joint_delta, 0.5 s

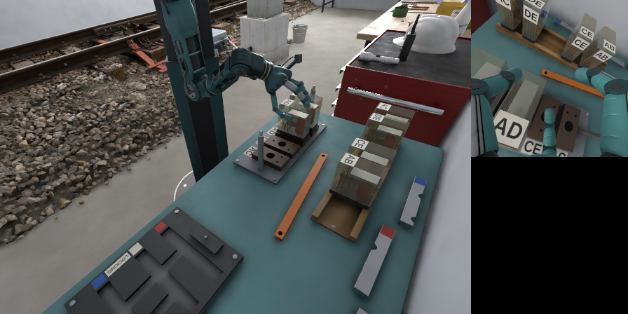R joints -44 -1 130 45 -81 85, 326 361 177, 49 59 -65, 71 -70 -10, 88, tips 0 -54 151, 45 26 153, -45 26 152. Torso joints 707. Base. Camera 1000 90 589, -75 5 -66, 12 99 -6

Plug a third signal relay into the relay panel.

R556695266541496456499t500502502i500500500m500500500 B500500500
